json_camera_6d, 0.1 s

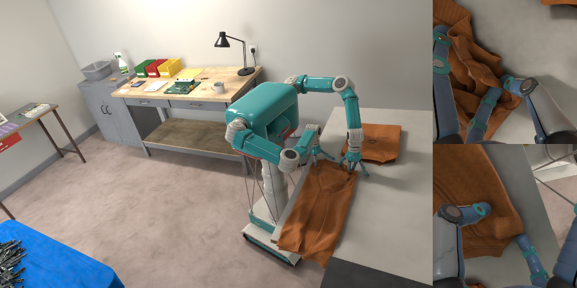R 571 101 1791, 24 81 54, 21 -59 78, 47, tips 0 -30 123, 96 0 108, 0 30 124, -96 0 108. L 732 139 1674, 15 86 49, 76 -42 50, 0, tips 0 1 122, 76 0 122, 0 -12 122, -83 0 119. Base. Camera 2000, -23 -81 -54
{"right": {"position": [0.571, 0.101, 1.791], "rotation": [-0.947, 0.075, 0.313, 0.213, -0.585, 0.783], "gripper": 0.047, "thumb": [0.000, -0.030, 0.123], "index": [0.096, 0.000, 0.108], "middle": [0.000, 0.030, 0.124], "ring": [-0.096, 0.000, 0.108]}, "left": {"position": [0.732, 0.139, 1.674], "rotation": [-0.631, -0.304, 0.714, 0.762, -0.417, 0.496], "gripper": 0.000, "thumb": [0.000, 0.001, 0.122], "index": [0.076, 0.000, 0.122], "middle": [0.000, -0.012, 0.122], "ring": [-0.083, 0.000, 0.119]}, "base": [0.000, 0.000, 0.000]}

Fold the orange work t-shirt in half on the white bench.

{"right": {"position": [0.572, 0.105, 1.792], "rotation": [-0.947, 0.073, 0.314, 0.215, -0.585, 0.782], "gripper": 0.047, "thumb": [0.000, -0.030, 0.123], "index": [0.096, 0.000, 0.108], "middle": [0.000, 0.030, 0.124], "ring": [-0.096, 0.000, 0.108]}, "left": {"position": [0.733, 0.139, 1.675], "rotation": [-0.632, -0.305, 0.713, 0.761, -0.421, 0.494], "gripper": 0.000, "thumb": [0.000, -0.026, 0.098], "index": [0.077, 0.000, 0.122], "middle": [0.000, 0.026, 0.088], "ring": [-0.085, 0.000, 0.117]}, "base": [0.000, 0.000, 0.000]}
